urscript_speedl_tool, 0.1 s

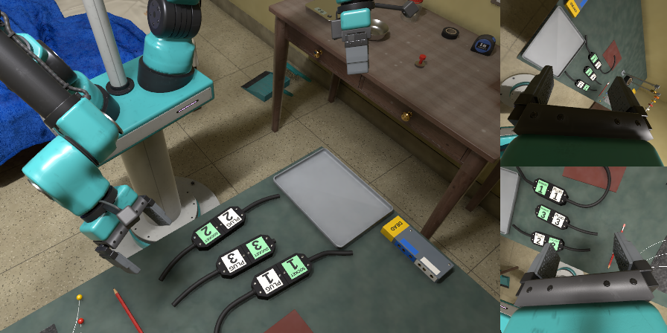R -182 614 334, 58 79 -22, -42 5 -91, 90. L 220 472 657, 13 82 -56, -29 -50 -81, 91. Camera 1621, 0 77 64, 100 0 0

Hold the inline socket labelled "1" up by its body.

speedl(in_tool([0.042, -0.041, 0.034, 0.13, -0.15, -0.32]), a=5) # right
rq_move(11) # right
speedl(in_tool([-0.047, 0.030, 0.129, 0.16, -0.28, -1.59]), a=5) # left
rq_move(8) # left
